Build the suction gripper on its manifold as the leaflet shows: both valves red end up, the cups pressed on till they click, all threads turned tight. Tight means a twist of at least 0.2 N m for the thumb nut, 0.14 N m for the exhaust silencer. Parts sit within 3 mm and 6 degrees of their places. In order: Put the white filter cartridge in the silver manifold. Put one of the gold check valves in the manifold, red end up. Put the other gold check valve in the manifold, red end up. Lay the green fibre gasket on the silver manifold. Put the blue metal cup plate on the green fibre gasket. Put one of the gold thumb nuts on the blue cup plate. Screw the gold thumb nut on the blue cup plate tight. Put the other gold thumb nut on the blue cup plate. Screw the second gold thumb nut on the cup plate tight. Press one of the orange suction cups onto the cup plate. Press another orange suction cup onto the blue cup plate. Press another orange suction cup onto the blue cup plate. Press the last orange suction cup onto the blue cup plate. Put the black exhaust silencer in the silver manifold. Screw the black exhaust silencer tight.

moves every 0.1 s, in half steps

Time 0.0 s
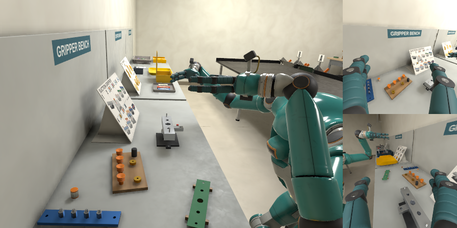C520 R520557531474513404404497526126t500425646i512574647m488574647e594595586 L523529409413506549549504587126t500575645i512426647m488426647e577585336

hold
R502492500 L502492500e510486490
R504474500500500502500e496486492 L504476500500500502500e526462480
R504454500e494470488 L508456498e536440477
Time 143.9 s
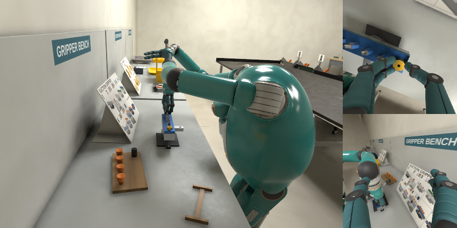C520 R481537581459513410409497541126t500425646i512574647m488574647e562573616 L498599539501599487473513595017t500517645i512483646m488483646e507544473

L502500500498608484500e500508502
L502500498498606484500
L502502498498606484500
L502500498498608484500
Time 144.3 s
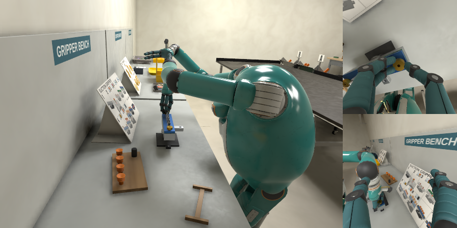C520 R481537581459513410409497541126t500425646i512574647m488574647e562574616 L499599539501599486550511586017t500517645i512484646m488483646e507545473

L502500498498608482500
L500500498498606482500
L500500498498606484500
L500502498500606484500
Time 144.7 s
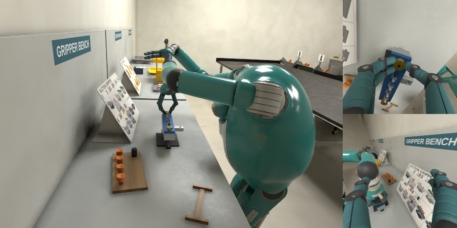C520 R481537581459513410409497541126t500425646i512574647m488574647e562574616 L499599539501599486597502523017t500518645i512484646m488483646e507544473

L500502498500608484500
L500500498500608484500
L500500498498606484500
L500500498498606484500
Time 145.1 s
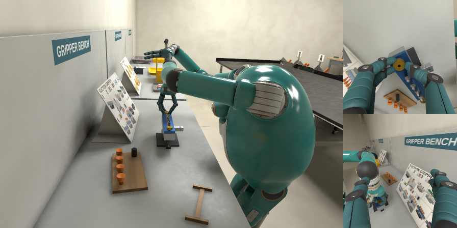C520 R481537581459513410409497541126t500425646i512574647m488574647e562574616 L499599539501599487584492447017t500518645i512484646m488484646e506544473

L500502498498608484500
L498502498498600484500
L498502498499562490500
L500500500500522496500t500491497i500504499m500504499
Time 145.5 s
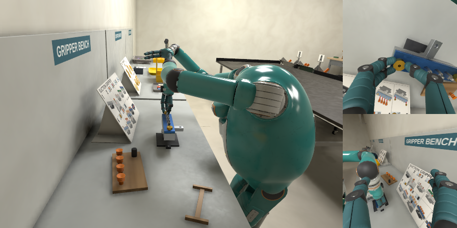C520 R481537581459513410409497541126t500425646i512574647m488574647e562574616 L499599539501599487533487406017t500518646i512484646m488484645e506544472

hold
hold
L500498500t500496498i500502499m500502499
L500496500498490502500t500501500i500501500m500501500
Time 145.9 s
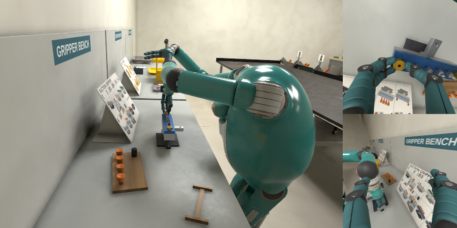C520 R481537581459513410409497541126t500425646i512574647m488574647e562574616 L499599539501599487532487406018t500519646i512484646m488484645e506544472

L500496500499452506500t500502500i500499500m500499500
L500496500499414512500t500503500i500497500m500497500
L500496500502396516500t500504500i500496500m500496500e500504500
L500496500502394516500t500503500m500497500
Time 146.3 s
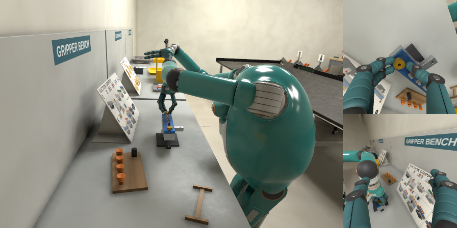C520 R481537581459513410409497541126t500425646i512574647m488574647e562573616 L499598539501599486582492443025t500522646i512481646m488480646e507544473

L500500500500394516500i500498500
L500500500500392516500i500498501
L502500502500392516500m500499501
L500500502502392516500i500498501m500498501
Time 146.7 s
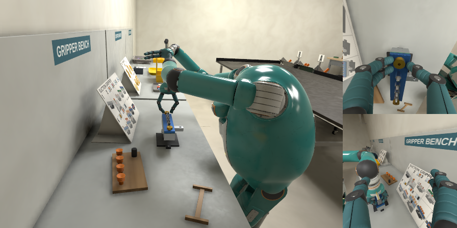C520 R481537581459513410409497541126t500425646i512574647m488574647e562573616 L499598539501599486598501519028t500523646i512479647m488479646e507544473

L500500502502394518500i500499500
L498500500500394516500
L498500500500392516500
L500500500500392516500
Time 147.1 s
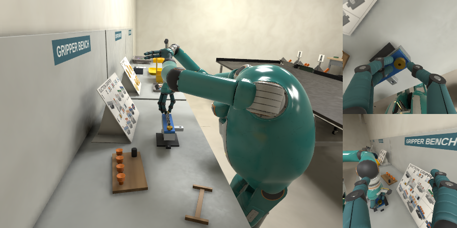C520 R481537581459513410409497541126t500425646i512574647m488574647e562573616 L499598539501599486554511584029t500523646i512478647m488478647e507543473

L500500500502394516500
L498500500502394516500e500506500
L498500500500392516500
L500500500500392516500
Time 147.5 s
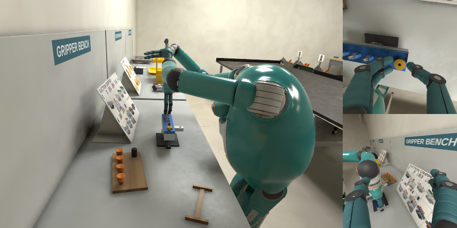C520 R481537581459513410409497541126t500425646i512574647m488574647e562573616 L498598539501599486476514596029t500523646i512478647m488478647e507544473

L500500500500394516500
L500500500500394516500
L500500500500392516500
L500500498500392518500
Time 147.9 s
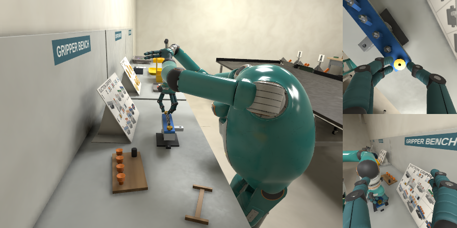C520 R481537581459513410409497541126t500425646i512574647m488574647e562573616 L498598539501599486413508549029t500523646i512478647m488478647e507543473

L498502498500394518500
L498502498502394516500
L500502500502392516500
L500502500502392516500
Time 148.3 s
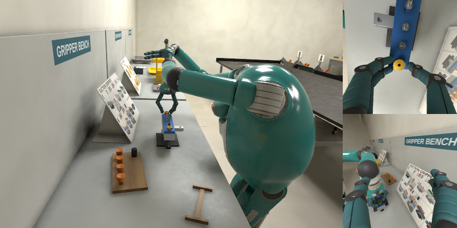C520 R481537581459513410409497541126t500425646i512574647m488574647e562573616 L498599539501599486404497472029t500523646i512478647m488478647e507543473

L500504500500392516500
L500504498500392516500
L502502498502394516500e498508498
L502502500502402516500
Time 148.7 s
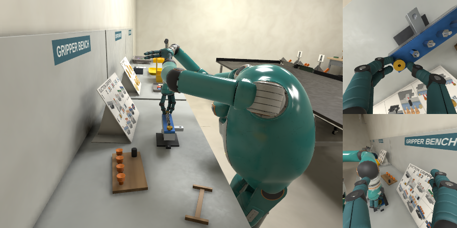C520 R481537581459513410409497541126t500425646i512574647m488574647e562573616 L498599539501599486453488413029t500523646i512478647m488478647e507544473

L500502500501436510500
hold
hold
hold
L500500498500502498500t500494500i500505500m500505500
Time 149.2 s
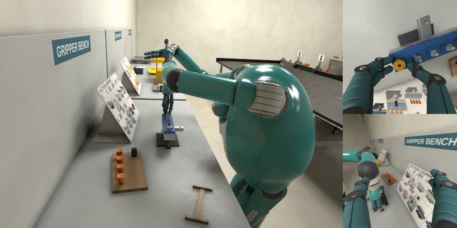C520 R481537581459513410409497541126t500425646i512574647m488574647e562573616 L498599539501599487471487405029t500523646i512478647m488478647e507544473

L500500498500504498500
L500500500500506500500i500505500m500505500
L500500500500514498500t500498499i500501499m500502499
L500500500499550492500t500495498i500503499m500504499
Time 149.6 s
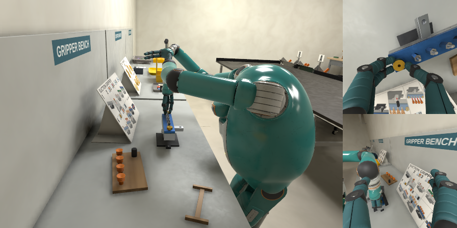C520 R481537581459513410409497541126t500425646i512574647m488574647e562573616 L498599539501599486465488407020t500519646i512482647m488482647e507544472

L500500502498586486500t500491497i500506498m500506498
L500500502498602484500t500494498i500505499m500505499
L500498502498606484500t500493498
L502498502500608484500
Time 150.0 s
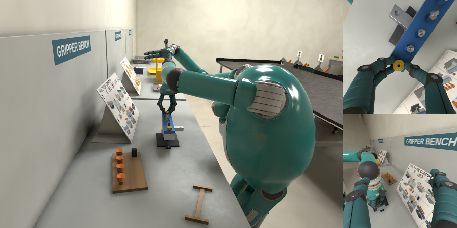C520 R481537581459513410409497541126t500425646i512574647m488574647e562573616 L498599539501599486413494452018t500517645i512483646m488482647e507544473

L502500502500608484500m500505498
L502500500500606482500t500492497i500505498m500506498
L502500500498606482500
L502500502500608484500t500491497i500506498m500507498
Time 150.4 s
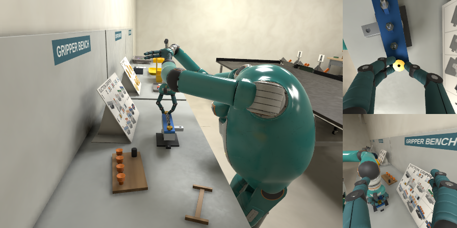C520 R481537581459513410409497541126t500425646i512574647m488574647e563573616 L498599539501599486404506529017t500517645i512483646m488483647e507544473

L502500500500608484500m500507497
L504500500500606482500
L504500500498606482500
L504500500498608484500
